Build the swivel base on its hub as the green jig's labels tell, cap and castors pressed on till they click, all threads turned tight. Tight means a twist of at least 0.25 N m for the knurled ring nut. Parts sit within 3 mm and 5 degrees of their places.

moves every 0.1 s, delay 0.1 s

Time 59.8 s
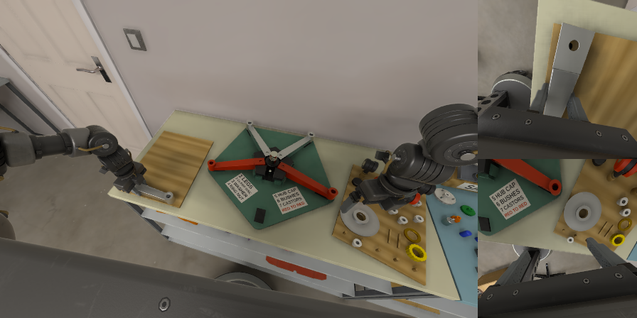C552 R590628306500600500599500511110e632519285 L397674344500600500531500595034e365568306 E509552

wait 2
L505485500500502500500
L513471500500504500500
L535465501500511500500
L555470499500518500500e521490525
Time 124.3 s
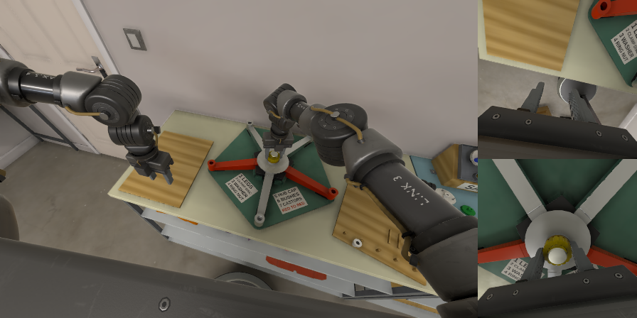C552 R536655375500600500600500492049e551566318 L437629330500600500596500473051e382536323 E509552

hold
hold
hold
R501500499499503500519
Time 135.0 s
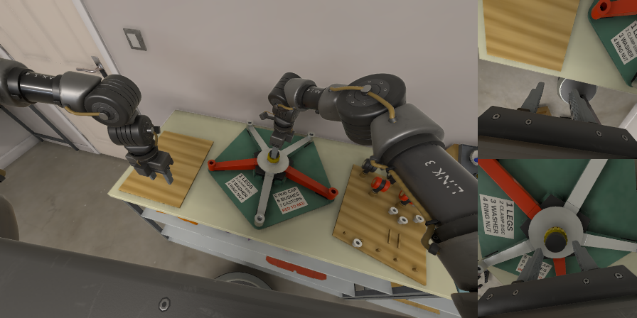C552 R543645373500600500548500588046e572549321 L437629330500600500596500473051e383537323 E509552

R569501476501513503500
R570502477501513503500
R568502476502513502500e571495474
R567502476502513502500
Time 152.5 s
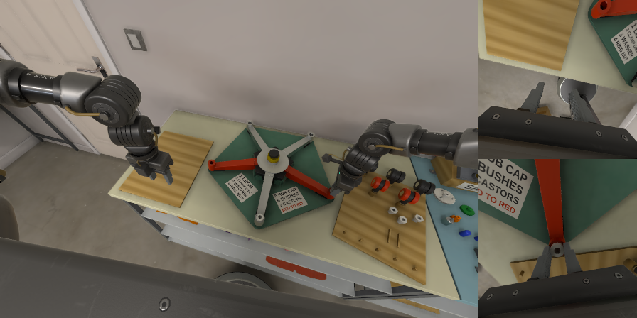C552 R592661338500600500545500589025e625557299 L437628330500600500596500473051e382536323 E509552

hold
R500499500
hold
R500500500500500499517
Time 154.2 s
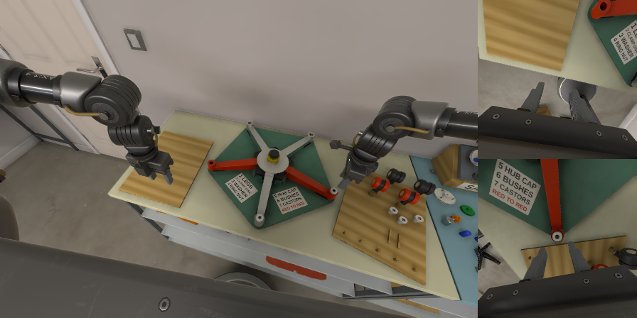C552 R592643338500600500545500589042e628546297 L437629330500600500596500473051e382536323 E509552

hold
hold
hold
hold
B500500507
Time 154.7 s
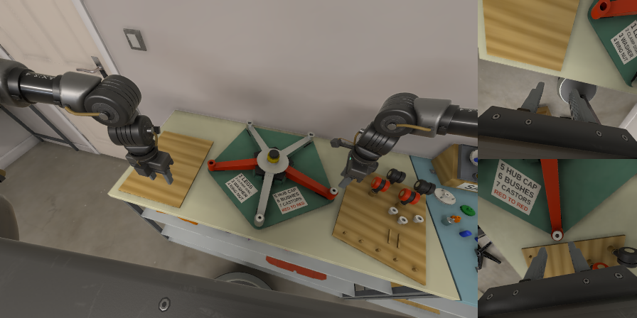C552 R592642338500600500545500589042e628546297 L437629330500600500596500473051e382536323 E509552

B500500518
B500500532
R498499501 B500500544
L497501499 B500500556
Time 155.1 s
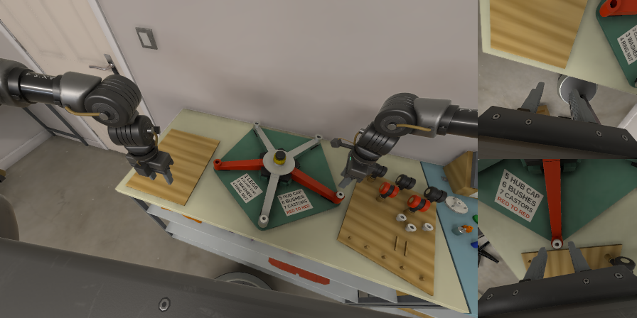C552 R592642338500600500545500589042e628546297 L437628330499600500596501473051e381536323 E509552

B500500565
R499500500 L498500499 B500500572
R499500500 B500500576
B500500580
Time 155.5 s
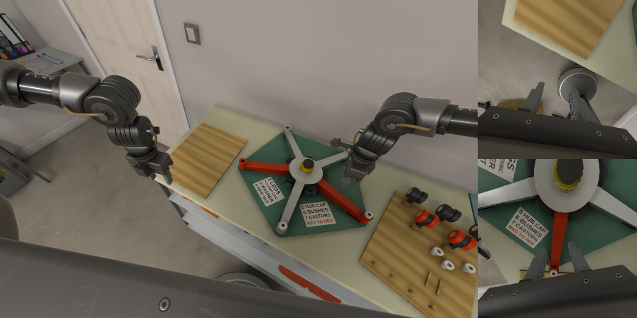C552 R592642338500600500545500589042e628546297 L436629329500600500596500473051e381537322 E509552

B500500580
B500500578
B500500574
B500500567
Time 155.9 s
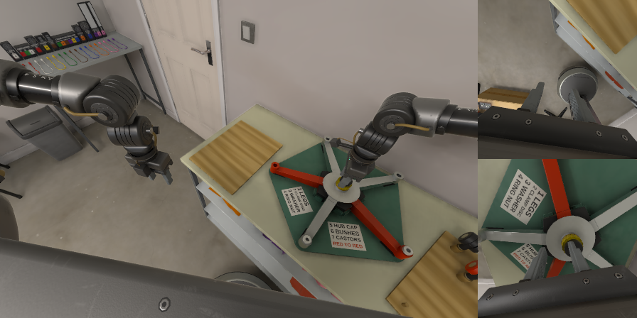C552 R592642338501600500545500589042e628546297 L437629329500600500596500473051e382537322 E509552

B500500560
B500500549
R501500499 B500500537
B500500524
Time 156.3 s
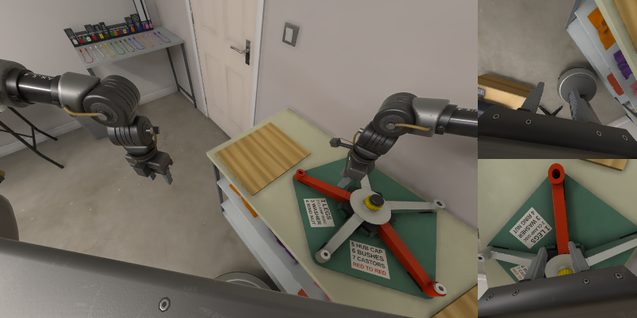C552 R592642338501600500545500589042e628546297 L437629329500600500596500473051e382537322 E509552

R502500499 L502500500
R503500499 L503500500
hold
L501499500
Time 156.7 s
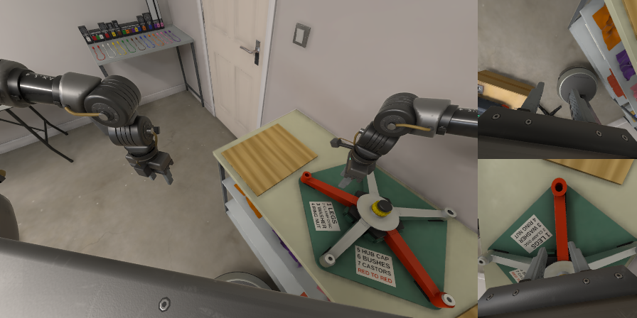C552 R592642338500600500545500589042e628546297 L437629329500600500596500473051e382537323 E509552

hold
hold
hold
hold
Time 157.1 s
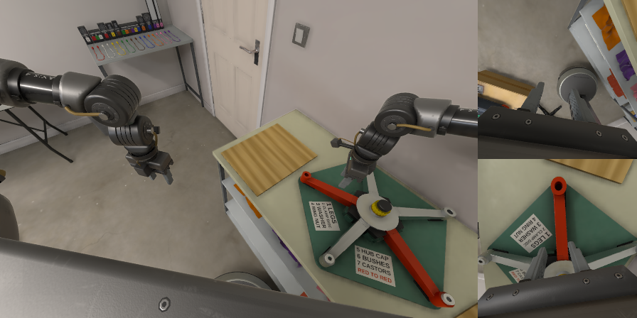C552 R593642338500600500545500589042e629546297 L437629330500600500596500473051e382536323 E509552

hold
E494500
E474500
E444500
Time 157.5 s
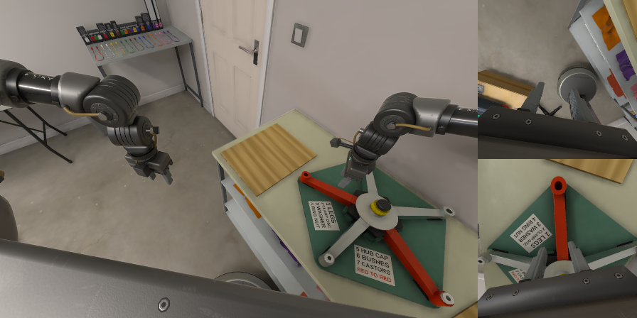C552 R590642340500600500543500590042e626546300 L434629328500600500597500476051e379536320 E508552

E409500
E379500
E358500
E348500
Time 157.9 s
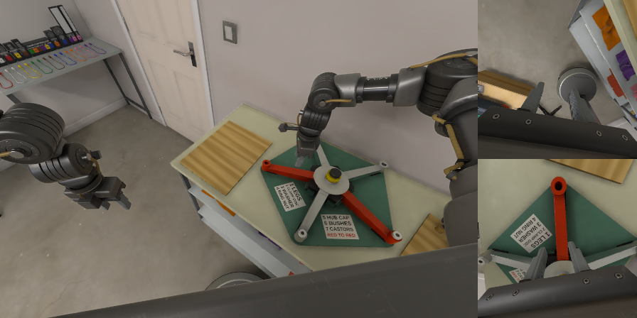C552 R536642368500600500501500600042e586546347 L400629292500600500598500519051e354536261 E483552

E352500
E368500
E396500
E432500
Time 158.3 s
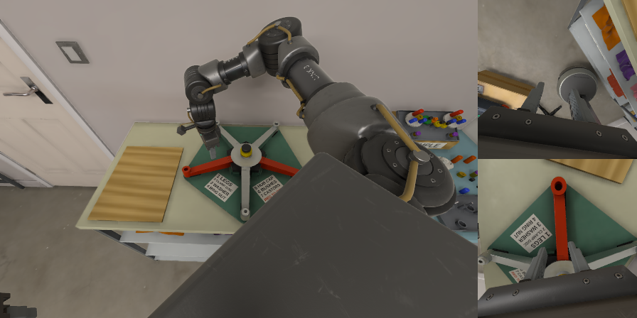C552 R456642365500600500446500584042e509546375 L383629227500600500572500569051e361537177 E450552

hold
hold
hold
hold
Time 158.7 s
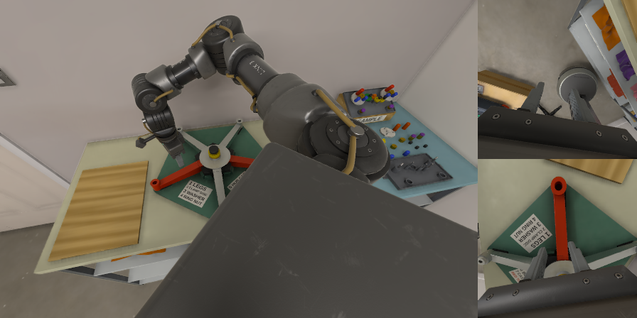C552 R440642359500600500436500577042e491546375 L385629213500600500563500578051e369537160 E443552

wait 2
R516501502500503500503
R533503504500507500500
R555505507500511500500
R567506508500514500500
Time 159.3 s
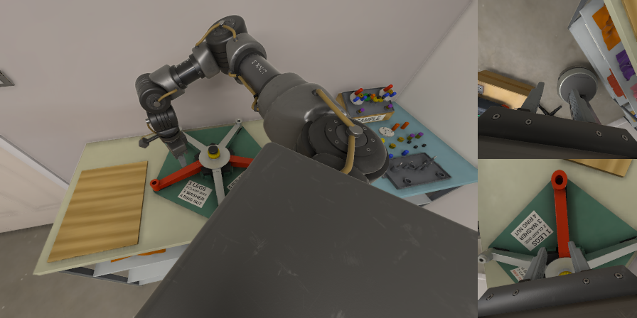C552 R447643360500600501440500580045e501547379 L385629213500600500563500578051e369537160 E443552

R575506509500515500500
R576506509500516500500e573503511
R575506508499515500500
R576507508499516500500
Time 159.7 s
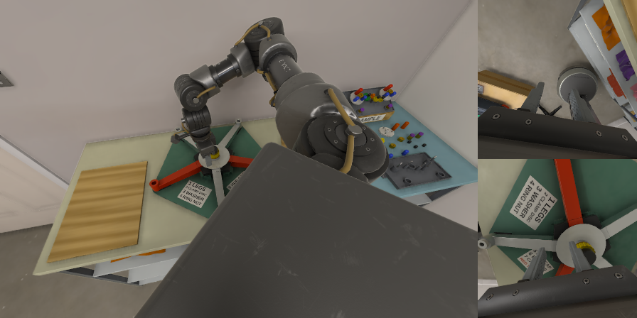C552 R474645363500600501457499590045e528549384 L385629213500600500563500578051e369537160 E443552

R575507508500516500500
R576507509500516499500
R576506509500515499500
R576506509500515500500
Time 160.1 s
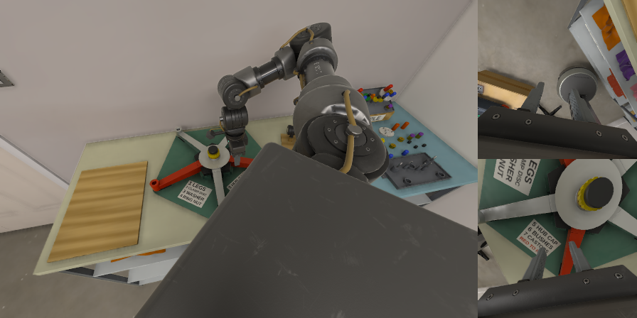C552 R502648367500600500477500597045e559552379 L385629213500600500563500578051e369537160 E443552

R576507509500516500500
R575507508500516500500
R575507508500516499500e570507452
R575506509500515499500e564508448
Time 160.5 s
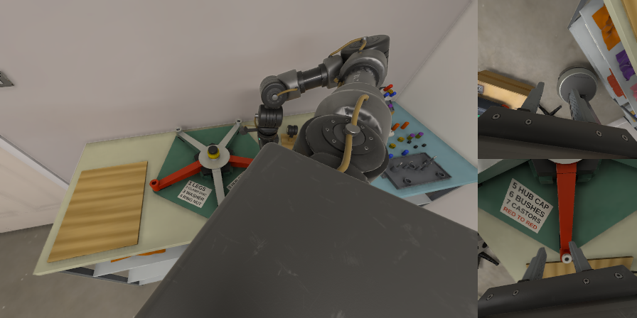C552 R531650370500600500497500600045e588554364 L385629213500600500563500578051e369537160 E443552

R575506509500515500500
R575506509500516500500
R576507508500516500500e539499451
R576507509500516499500e531500456
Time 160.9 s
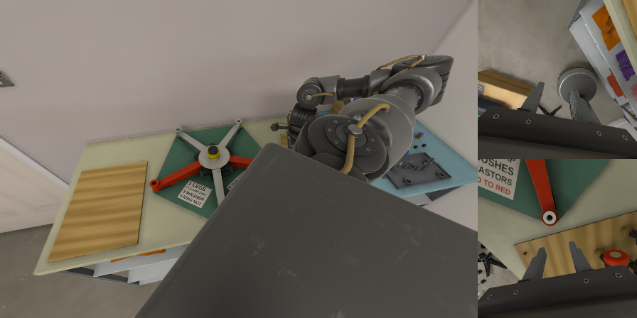C552 R559653374499600500517500598045e607555345 L385629213500600500563500578051e369537160 E443552

R576507509501515499500e525501460
R575507509501516500500e519499467
R572511508500515500500e513501475
R564514508500513500500e507506486
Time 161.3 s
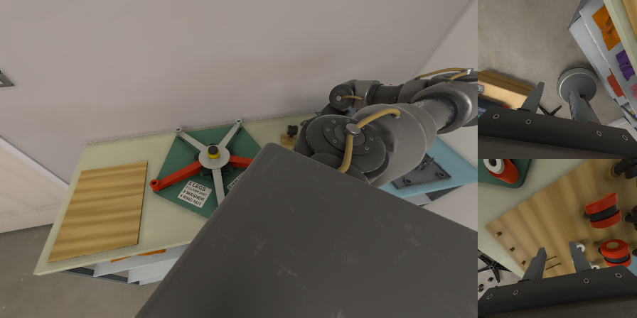C552 R587655377499600500537500593045e615555332 L385629213500600500563500578051e369537160 E443552

R543518506500509499500
R521520503
R505514501
R500507500
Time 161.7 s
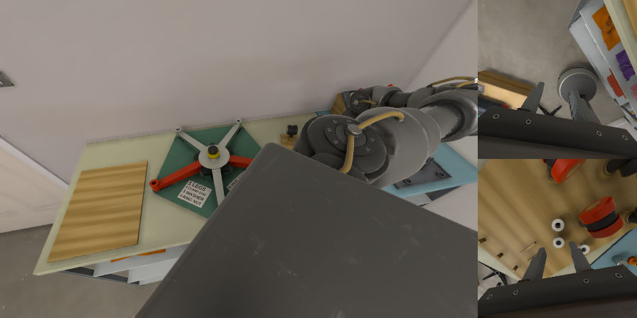C552 R602662379500600499547501589045e615558331 L385628213500600500563500578051e369536160 E443552

hold
hold
hold
hold
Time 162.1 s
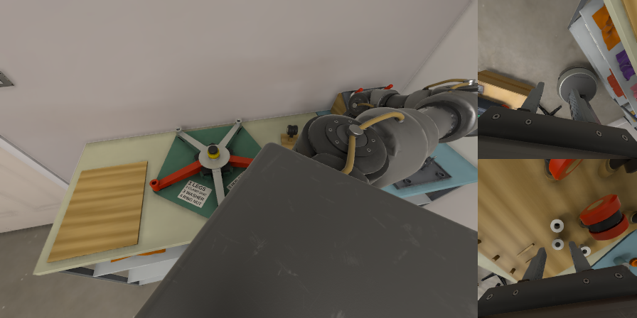C552 R602663379500600500546500589045e615559331 L385628213500600500563500578051e369536160 E443552

R500507501
R501514500
R501518500
R501516500
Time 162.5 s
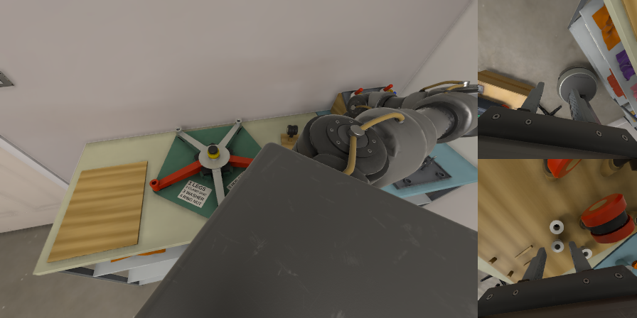C552 R603667379500600500546500589045e615561332 L385629213500600500563500578051e369536160 E443552

R500511500
hold
hold
hold
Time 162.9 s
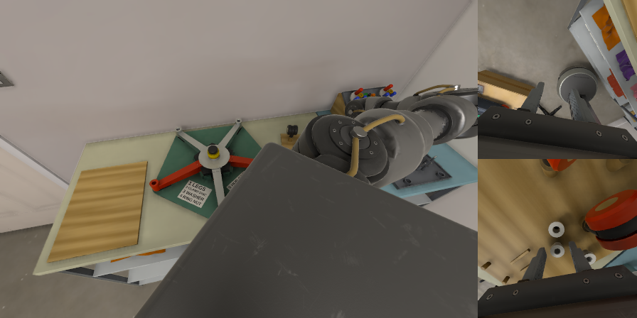C552 R603670379500600500546500589045e614563332 L385628213500600500563500578051e369536160 E443552

R500500500501500500468
hold
hold
hold
hold
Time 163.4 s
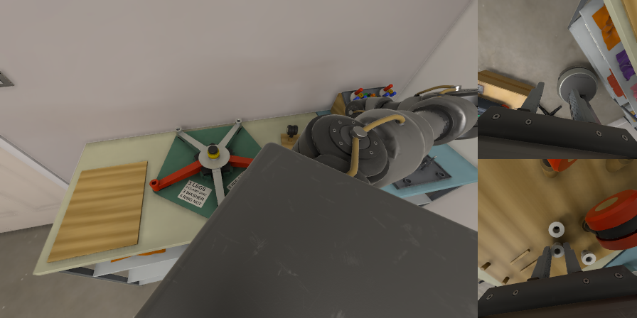C552 R603670379500600501546499589024e614563332 L385629213500600500563500578051e369536160 E443552

hold
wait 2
R498485500
R493469499500499500500
R476458496500495500500
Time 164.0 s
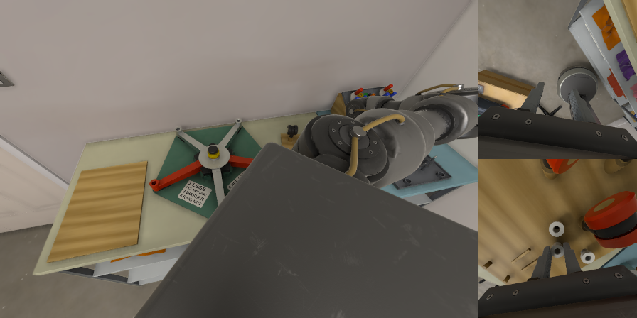C552 R602665379500600501546499589024e615559331 L385628213500600500563500578051e369536160 E443552

R458459492499490500500e502481499
R440470489499486500500
R431483489499483500500
R426494488500482500500
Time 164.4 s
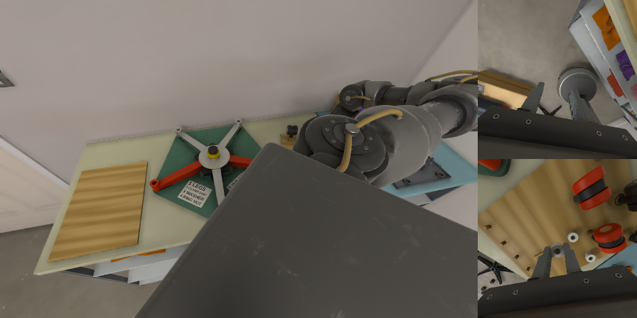C552 R583654376501600500532499595024e614554334 L385629213500600500563500578051e369537160 E443552

R424497488500482501500e477504537
R425497488499482501500e471504543
R426496488499483501500e463504548
R426496487500482500500
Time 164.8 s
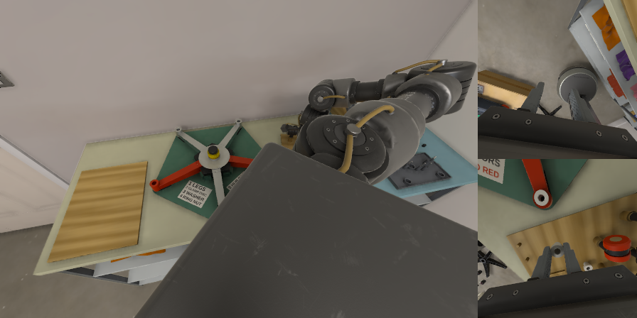C552 R555652371500600500509500600024e604555349 L385629213500600500563500578051e369537160 E443552

R426496488500483500500
R425496488500482500500
R426497488499483500500
R427497487499483501500
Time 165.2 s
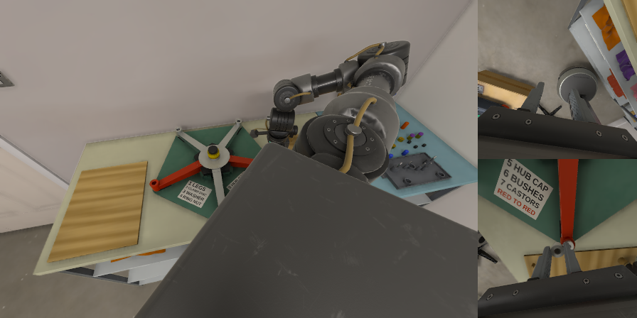C552 R527651366501600500486500599024e580554370 L385629213500600500563500578051e369537160 E443552

R426496487500483501500
R427496487500482501500e416494530
R426496488500482500500
R426496489500483500500
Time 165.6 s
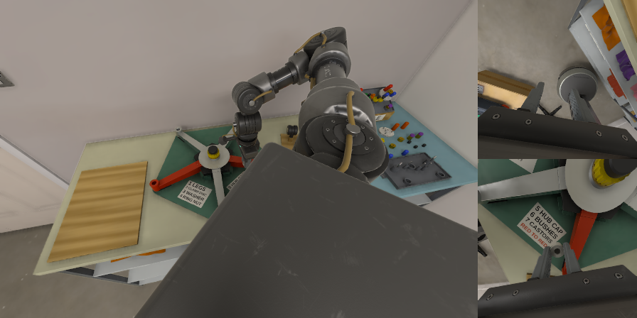C552 R499650362500600500464500593024e548552382 L385629213500600500563500578051e369537160 E443552

R425496488500483500500
R426496487500482500500
R426496487500482501500e423495495
R427496488500483501500e427494488
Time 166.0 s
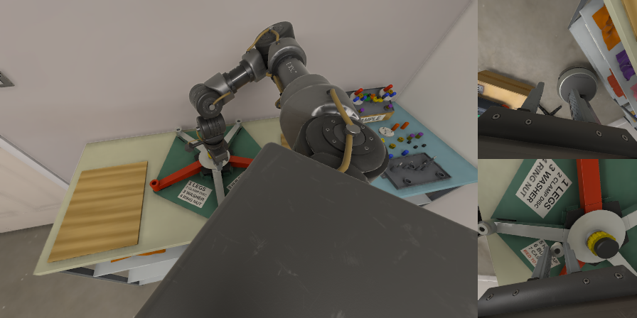C552 R472649357500600500444500583024e518551383 L385629213500600500563500578051e369537160 E443552

R426496488500483501500e430495484
R426496488500483500500e432496480
R426496488500482500500e434496475
R426496488500482500500
